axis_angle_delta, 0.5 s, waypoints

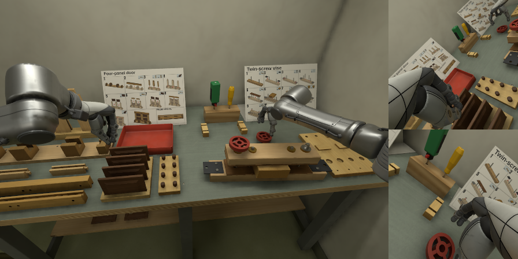R 839 -350 890, 0 0 -100, 99 10 0, 85, tips 10 0 134, 26 101 135, 7 102 135, -10 43 71. L 573 240 1053, 0 0 -100, -94 34 0, 0, tips 18 -45 134, 26 -55 135, 6 -53 135, -11 -45 65. Base. Head -1 37. Camera 143 -2 1414, 79 -2 -61, -2 -100 0

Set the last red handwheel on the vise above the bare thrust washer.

right position: 0.4 -0.7 -6.0; gripper: 8.5; thumb: 0.0 0.0 0.0; index: 0.0 0.0 0.0; middle: 0.0 0.0 0.0; ring: 0.0 0.0 0.0
left position: 0.0 0.0 0.0; thumb: 0.0 -0.3 -0.1; index: -0.1 0.2 -0.1; middle: 0.0 0.0 0.0; ring: 0.0 0.0 0.0
base: 0.0 0.0 0.0
head: -0.1 0.0
